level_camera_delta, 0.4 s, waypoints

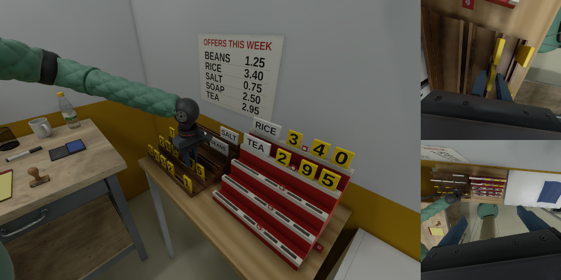R 210 -204 404, 0 100 0, 86 0 -51, 110. L -86 450 571, 0 100 0, -75 0 -66, 22. Camera 474, -1 53 85, 100 3 0

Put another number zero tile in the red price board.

R500500500 L500500500500500500478
